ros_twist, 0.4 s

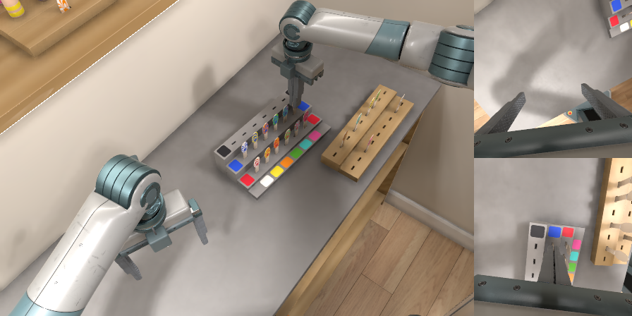R 750 -153 104, 0 0 -100, -96 -29 0, 1. L 471 315 213, 0 0 -100, 0 -100 0, 128. Base. Camera 123 288 952, 53 -21 -82, -47 -88 -8

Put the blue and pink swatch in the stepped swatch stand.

right_twist: {linear: {x: 0.001, y: 0.000, z: 0.001}, angular: {x: 0.00, y: 0.00, z: 0.00}}
right_gripper: {position: 0.028}
left_twist: {linear: {x: 0.000, y: 0.000, z: 0.000}, angular: {x: 0.00, y: 0.00, z: 0.00}}
left_gripper: {position: 0.128}
cmd_vel: {linear: {x: 0.000, y: 0.000}, angular: {z: 0.000}}
